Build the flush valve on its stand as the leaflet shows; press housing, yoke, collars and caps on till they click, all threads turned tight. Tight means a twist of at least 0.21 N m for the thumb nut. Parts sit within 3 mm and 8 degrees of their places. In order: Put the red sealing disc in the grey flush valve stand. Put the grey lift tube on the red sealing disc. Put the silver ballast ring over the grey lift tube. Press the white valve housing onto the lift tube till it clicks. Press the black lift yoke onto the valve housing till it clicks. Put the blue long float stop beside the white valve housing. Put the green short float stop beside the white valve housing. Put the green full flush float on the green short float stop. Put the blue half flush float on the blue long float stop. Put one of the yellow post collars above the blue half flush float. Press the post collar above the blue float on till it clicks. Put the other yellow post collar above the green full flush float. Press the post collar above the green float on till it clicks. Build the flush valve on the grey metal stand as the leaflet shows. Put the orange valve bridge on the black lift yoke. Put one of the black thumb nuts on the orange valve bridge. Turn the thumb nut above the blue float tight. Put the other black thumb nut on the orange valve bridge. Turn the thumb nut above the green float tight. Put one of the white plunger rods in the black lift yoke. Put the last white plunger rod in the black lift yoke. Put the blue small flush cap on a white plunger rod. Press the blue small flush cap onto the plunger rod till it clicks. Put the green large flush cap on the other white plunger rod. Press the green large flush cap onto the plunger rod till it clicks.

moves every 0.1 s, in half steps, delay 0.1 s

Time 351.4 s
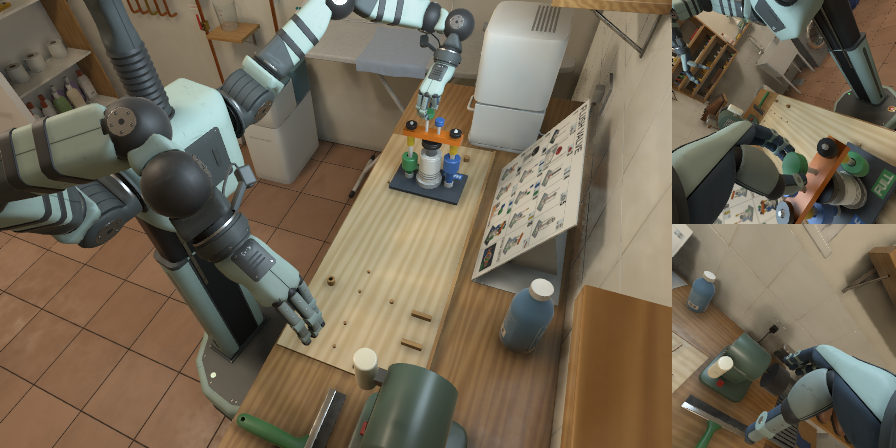C548 R473616319499600500582500443081t513490603i518589604m503590605r489590602e385572336 L542658478500600500558500581025t513482604i520445605m506444606r492464547e489593500

L496498501
L496498501498500499500
L494500500497500497500
L494506500
L494510498
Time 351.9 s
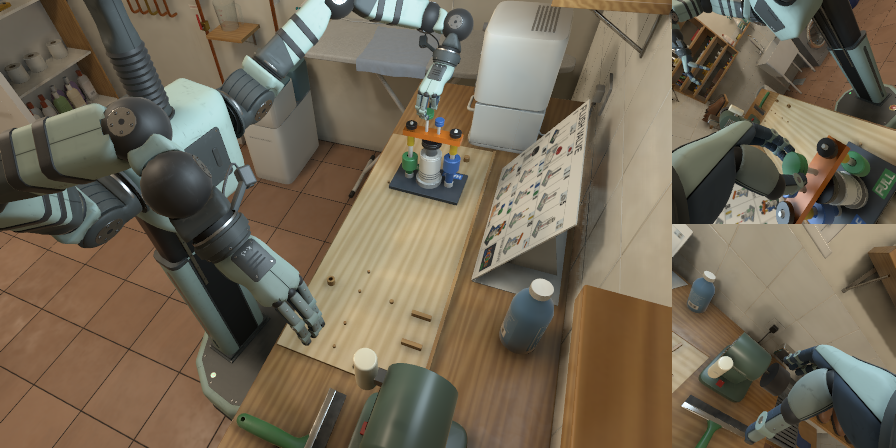C548 R473616319499600500582501443081t513490603i518589604m503590605r489590602e385572336 L542658478501600499558501581025t513482604i520445605m506444606r492464547e489593500

L496512499
L496512499
L496508499
L496504499
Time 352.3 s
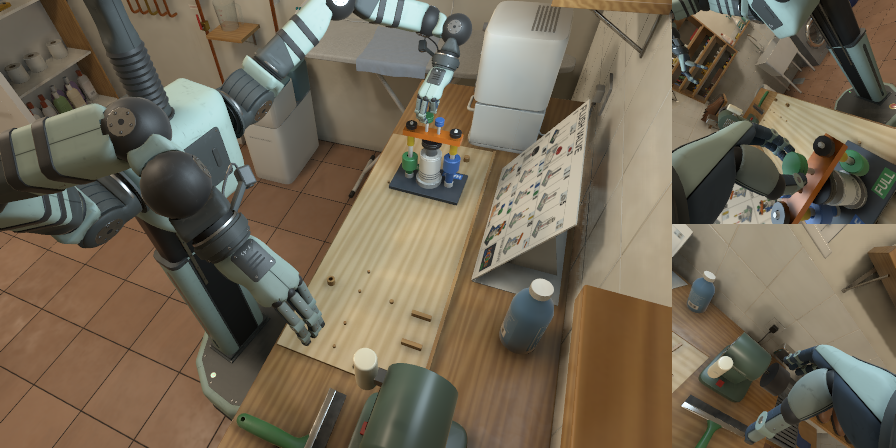C548 R473616319499600500582501443081t513490603i518589604m503590605r489590602e385572336 L542661478501600499558501581025t513482604i520445605m506444606r492464547e490593500

hold
hold
Lt503482495i499508498
hold
hold
